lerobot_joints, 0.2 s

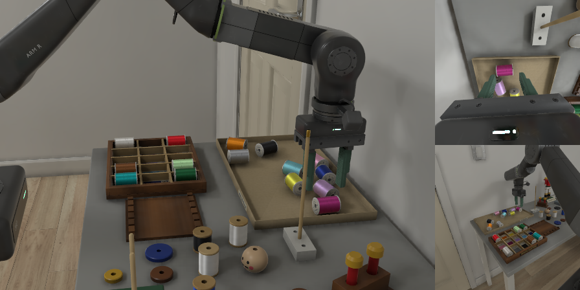R joints 13 62 41 0 77 76, 726 -219 67, 0 0 -100, -100 -2 0, 51. Torso joints 349. Base. Camera 357 -985 471, 20 90 -38, 98 -22 1
{"j1.pos": 12.8, "j2.pos": 62.2, "j3.pos": 41.2, "j4.pos": -0.1, "j5.pos": 76.6, "j6.pos": 76.1, "grip.pos": 47, "t1.pos": 348.8, "forward.pos": 0.0, "left.pos": 0.0, "turn_left.pos": 0.0}

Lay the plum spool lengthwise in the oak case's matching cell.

{"j1.pos": 13.1, "j2.pos": 63.5, "j3.pos": 39.6, "j4.pos": 0.1, "j5.pos": 76.6, "j6.pos": 75.5, "grip.pos": 47, "t1.pos": 348.9, "forward.pos": 0.1, "left.pos": 0.0, "turn_left.pos": 0.0}
